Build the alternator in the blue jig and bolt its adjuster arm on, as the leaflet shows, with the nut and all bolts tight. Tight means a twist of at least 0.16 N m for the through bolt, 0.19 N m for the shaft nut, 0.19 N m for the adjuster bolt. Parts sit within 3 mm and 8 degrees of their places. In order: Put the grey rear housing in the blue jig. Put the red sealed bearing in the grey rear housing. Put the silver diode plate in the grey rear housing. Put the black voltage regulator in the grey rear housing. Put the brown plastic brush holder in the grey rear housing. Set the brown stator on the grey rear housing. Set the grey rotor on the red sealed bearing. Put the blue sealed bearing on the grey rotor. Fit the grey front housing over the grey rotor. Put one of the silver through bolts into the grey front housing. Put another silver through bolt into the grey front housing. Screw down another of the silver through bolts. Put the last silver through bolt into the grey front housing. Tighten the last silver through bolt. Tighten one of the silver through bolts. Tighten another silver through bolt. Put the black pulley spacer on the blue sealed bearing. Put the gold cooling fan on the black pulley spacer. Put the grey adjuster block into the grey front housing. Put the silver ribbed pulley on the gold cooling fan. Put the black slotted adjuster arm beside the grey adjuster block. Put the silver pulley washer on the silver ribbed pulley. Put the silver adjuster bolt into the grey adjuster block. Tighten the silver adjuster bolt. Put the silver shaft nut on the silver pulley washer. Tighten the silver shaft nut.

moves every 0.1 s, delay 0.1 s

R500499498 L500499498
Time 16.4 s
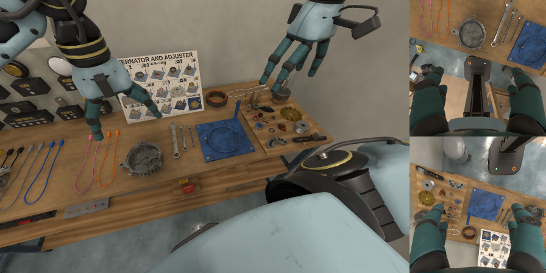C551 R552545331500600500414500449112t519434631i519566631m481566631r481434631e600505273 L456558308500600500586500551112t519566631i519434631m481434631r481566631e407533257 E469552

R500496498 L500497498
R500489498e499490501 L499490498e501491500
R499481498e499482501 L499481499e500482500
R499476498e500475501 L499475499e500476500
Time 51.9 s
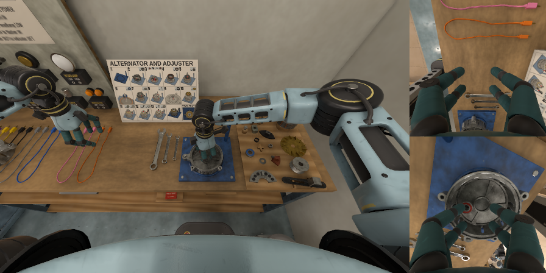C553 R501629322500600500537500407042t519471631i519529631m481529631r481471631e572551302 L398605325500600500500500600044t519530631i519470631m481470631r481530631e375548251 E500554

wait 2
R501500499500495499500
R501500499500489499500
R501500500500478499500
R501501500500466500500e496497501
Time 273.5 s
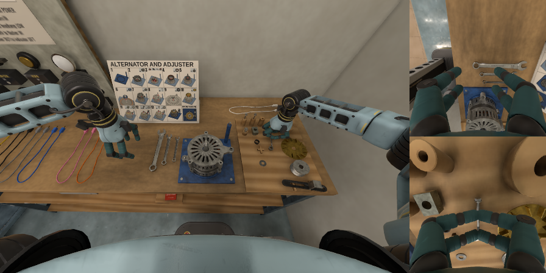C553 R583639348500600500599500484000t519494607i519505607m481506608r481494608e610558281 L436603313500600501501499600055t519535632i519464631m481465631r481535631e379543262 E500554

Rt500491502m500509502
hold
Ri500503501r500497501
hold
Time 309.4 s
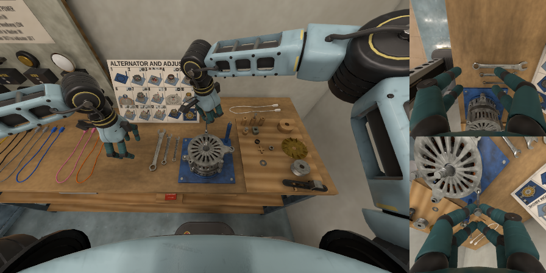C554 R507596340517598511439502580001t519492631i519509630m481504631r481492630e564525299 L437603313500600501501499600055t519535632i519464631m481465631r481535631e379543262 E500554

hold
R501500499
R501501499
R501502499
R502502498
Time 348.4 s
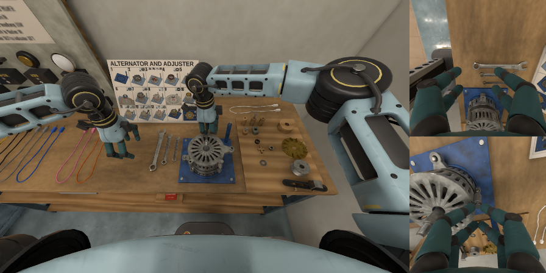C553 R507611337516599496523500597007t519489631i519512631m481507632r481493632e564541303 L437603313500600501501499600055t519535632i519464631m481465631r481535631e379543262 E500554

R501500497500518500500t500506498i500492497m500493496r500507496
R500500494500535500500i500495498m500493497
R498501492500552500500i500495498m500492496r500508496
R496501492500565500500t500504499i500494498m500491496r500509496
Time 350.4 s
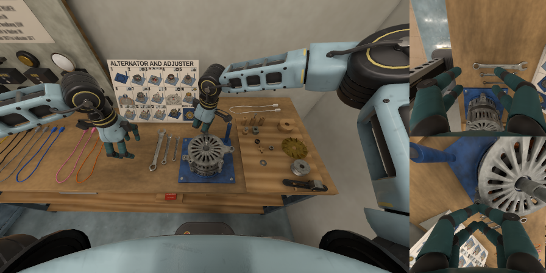C553 R499610341486599510444500417000t518495630i519507630m481506631r481495631e569528300 L437603313500600501501499600055t519535632i519464631m481465631r481535631e379543263 E500554

R509502502501558500500
R507502500501541500500
R504502499500524500500
hold
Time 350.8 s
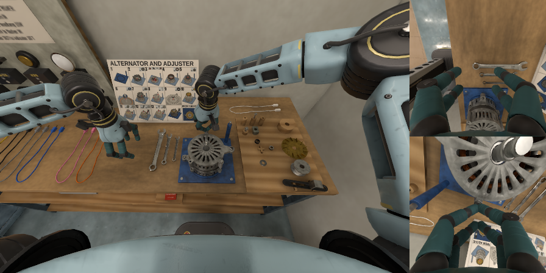C553 R502610342495598517404501471000t518495630i519506630m481506631r481495631e564522298 L437603313500600501501499600055t519535632i519464631m481465631r481535631e379543262 E500554

hold
hold
hold
Rr500517491
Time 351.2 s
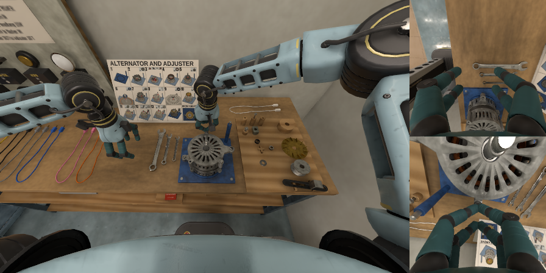C553 R502610342497599517402500481000t518495630i519506630m481506631r481495631e563522298 L437603313500600501501499600055t519535632i519464631m481465631r481535631e379543262 E500554

Rt501504498i500492496m500489494r500511494
Rt501496500i500501499m500501498r500499498
Rt501490501i500508501m500508500r500491500
Ri500508501m500509500r500491500
Rt500490502
Rt500495501
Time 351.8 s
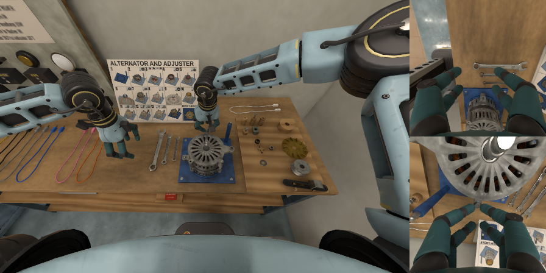C553 R502611342497599517402500481009t519487630i519513630m481512631r481488631e563522298 L437603313500600501501499600055t519535632i519464631m481465631r481535631e379543262 E500554

Rt500499500r500498500
Rt500501500
R501494498
R501488499
R501483499
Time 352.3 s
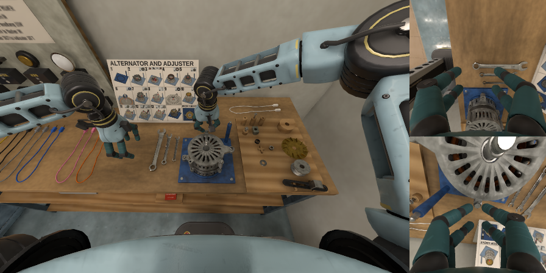C553 R502610342497599517402500481014t519485631i519515631m481515631r481485631e563522297 L437603313500600501501499600055t519535632i519464631m481465631r481535631e379543262 E500554

R501482499
R501486499
hold
hold
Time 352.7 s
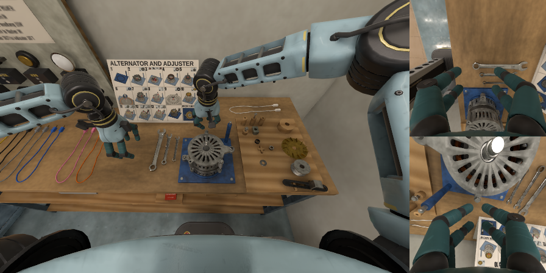C553 R502605342497599517402500481013t519485631i519515631m481515631r481485631e564520296 L437603313500600501501499600055t519535632i519464631m481465631r481535631e379543262 E500554

hold
hold
R502493499t500496500i500504500m500503500r500496500
R502486499501498500500
R506481501501491500500t500497500m500503500r500497500
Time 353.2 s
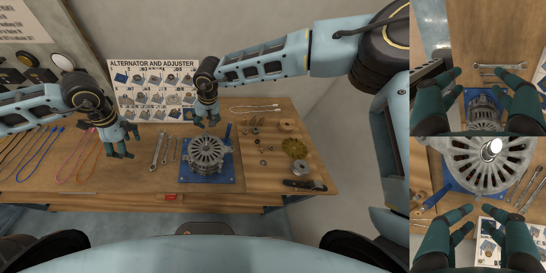C554 R502604342497599517402500481014t519484631i519515631m481515631r481484631e565519296 L437603313500600501501499600055t519535632i519464631m481465631r481535631e379543262 E500554

R511480503500482500500
R518486506500468500500
R525492509500456500500
R530497512500446500500
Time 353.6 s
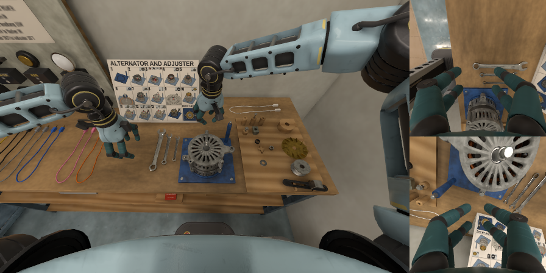C553 R505598343494598516407500464021t519481631i519518631m481518631r481482631e570518295 L437603313500600501501499600055t519535632i519464631m481465631r481535631e379543262 E500554

R533498514500441500500
R534499514500438500500e527524502
R534500514500437500500e520523502
R533500514500436500500
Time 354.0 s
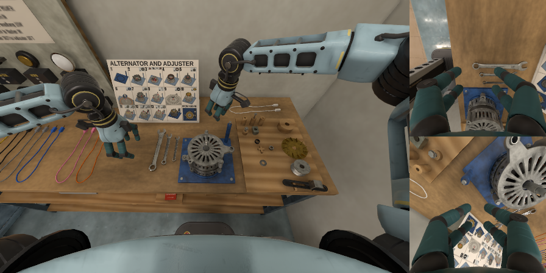C554 R514597348485598509447500415021t519481631i519518631m481518631r481482631e581525295 L436603313500600501501499600055t519535632i519464631m481465631r481535631e379543262 E500554

R533500514500436500500
R533500514501436500500
R533500513501436500500
R533500513501437500500
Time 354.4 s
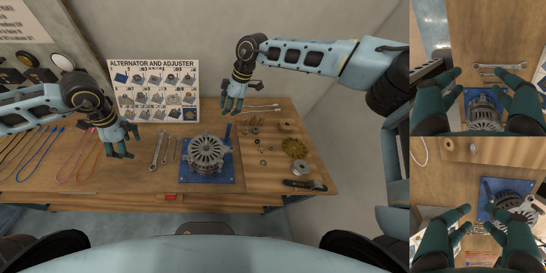C554 R527597353483598495525500403021t519481631i519518631m481518631r481482631e584534297 L437602313500600501501499600055t519535632i519464631m481465631r481535631e379543262 E500554

R532500513500437500500
R532500513500437500500
R531500513500436499500
R531500513501436500500
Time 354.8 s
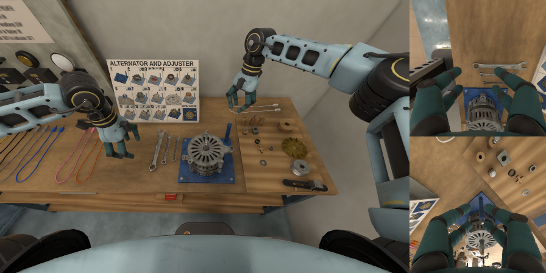C554 R536597357489598486577500437021t519481631i519518631m481518631r481481631e582537299 L436602313500600501501499600055t519535632i519464631m481465631r481535631e379543262 E500554

R531499513501436500500
R532500513501436500500
R532499512501436499500e489499503
R532499512501436499500
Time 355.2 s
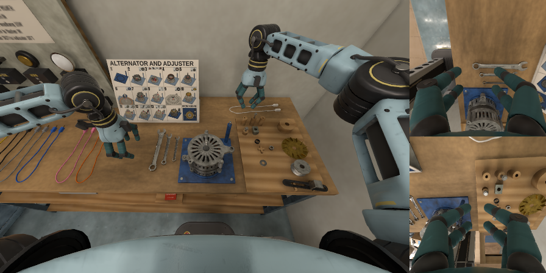C554 R547597361500598483600501504021t519481631i519518631m481518631r481481631e577540300 L437602313500600501501499600055t519535632i519464631m481465631r481535631e379543262 E500554

R532499512501437499500
R532499512500437499500
R532500512500437499500
R530501511500441499500
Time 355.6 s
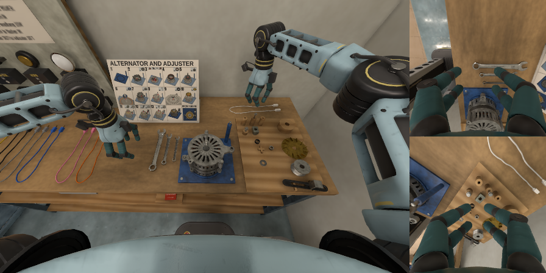C554 R557597366512599488572500569021t519481631i519518631m481518631r481481631e577539300 L437603313500600501501499600055t519535632i519464631m481465631r481535631e379543262 E500554

R527504510500447499500
R521513507500460499500
R515523504500473500500
R508532501500485500500
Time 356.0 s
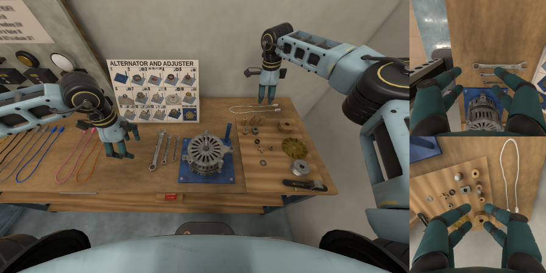C554 R566599370517598497519500598021t519481631i519518631m481518631r481481631e582540299 L436603313500600501501499600055t519535632i519464631m481465631r481535631e379543262 E500554

R504536500
R501532499
R500524499
hold
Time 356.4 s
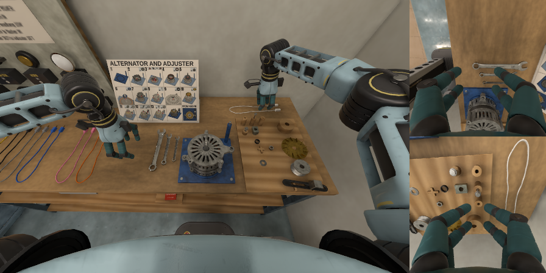C554 R568610371518598498506500600021t519481631i519518631m481518631r481481631e583545299 L436603313500600501501499600055t519535632i519464631m481465631r481535631e379543262 E500554

R501506498
hold
hold
hold
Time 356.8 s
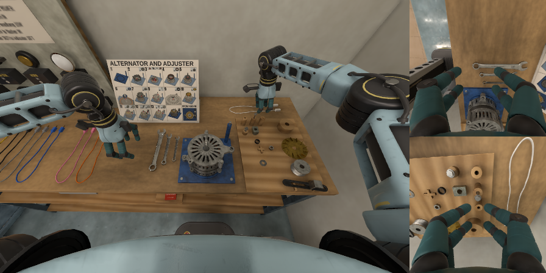C554 R568613371518598499506500600021t519481631i519518631m481518631r481481631e583546299 L437603313500600501501499600055t519535632i519464631m481465631r481535631e379543262 E500554

hold
hold
R500499498
R499499498
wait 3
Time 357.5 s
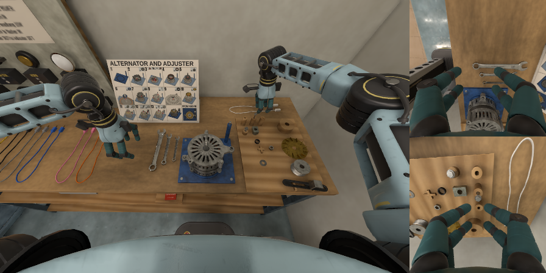C554 R568613371518598499506500600021t519481631i519518631m481518631r481481631e583546299 L436603313500600501501499600055t519535632i519464631m481465631r481535631e379543262 E500554

hold
R501502499500498500500
R501506499500497500500
R501510500500495500500
R500513500501494501500
R500515500
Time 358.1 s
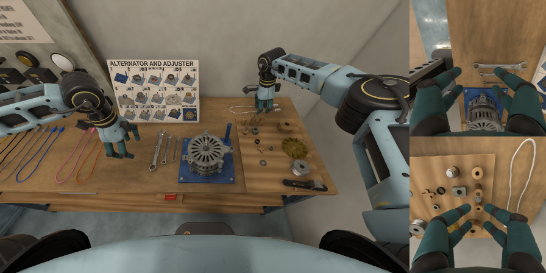C554 R568615371518598499503500600021t519481631i519518631m481518631r481481631e582547299 L436603313500600501501499600055t519535632i519464631m481465631r481535631e379543262 E500554

R500515499500497500500
R501515499
R501515499
R501513498
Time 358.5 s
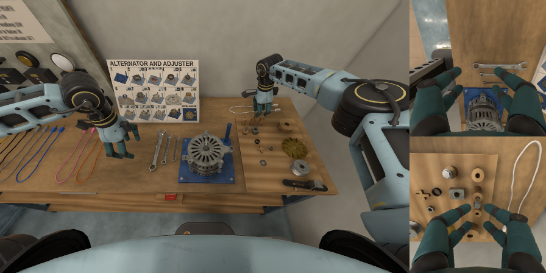C554 R568620371517598500499500600021t519481631i519518631m481518631r481481631e582550300 L436603313500600501501499600055t519535632i519464631m481465631r481535631e379543262 E500554

R500509499
R500504499
hold
hold
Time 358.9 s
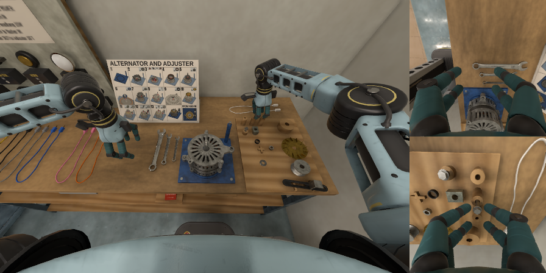C554 R568624371518598500499500600021t519481631i519518631m481518631r481481631e581551300 L436603313500600501501499600055t519535632i519464631m481465631r481535631e379543262 E500554

hold
Rt500505500i500496500m500495500r500505500
hold
Rt500505500i500496500m500495500r500505500
Rt500505500i500496500m500495500r500505500
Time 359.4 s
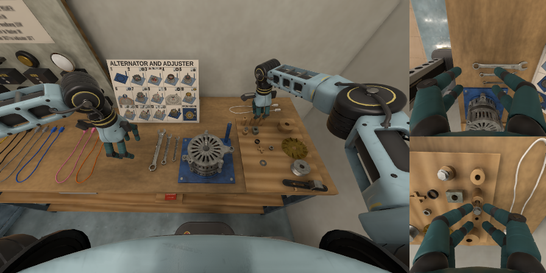C554 R568624371518598500499500600014t519485631i519516631m481515631r481485631e581552300 L436603313500600501501499600055t519535632i519464631m481465631r481535631e379543262 E500554

Rt500505500i500496500m500495500r500505500
Rt500505500i500496500m500495500r500505500
Rt500505500i500496500m500495500r500505500
Rt500505500i500495500m500495500r500505500
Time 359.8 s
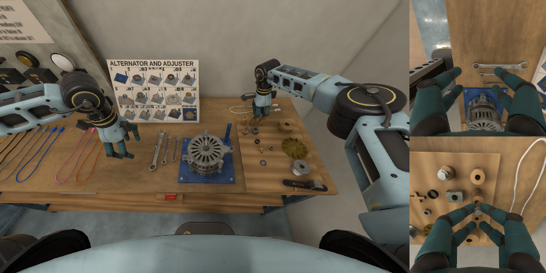C554 R568624371518598500499500600005t519491631i519512631m481510631r481490631e581552300 L436603313500600501501499600055t519535632i519464631m481465631r481535631e379543262 E500554

Rt500500499i500501500m500495500r500505500
Rt500503498i500495498m500496498r500504498
Rt500505497i500491496m500493496r500507496
hold
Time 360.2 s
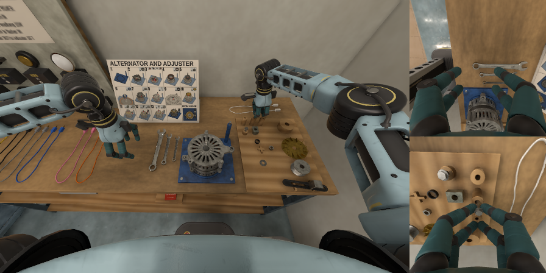C554 R568624371518598500499500600003t519492631i519512631m481507631r481493631e581552300 L436603313500600501501499600055t519535632i519464631m481465631r481535631e379543262 E500554

Rt500506498r500507496
Ri500492497r500507497
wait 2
R500497498
R500494498
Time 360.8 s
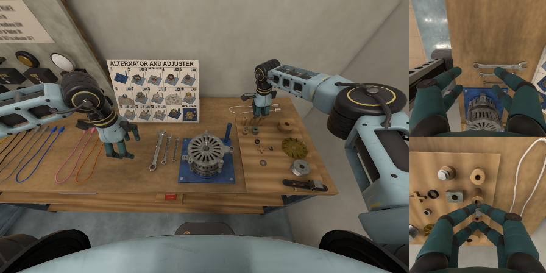C554 R568624371518598500499500600002t519493631i519510631m481506630r481494630e581552300 L436603313500600501501499600055t519535632i519464631m481465631r481535631e379543262 E500554

R501489498
R501484499
R501479499
R501476499
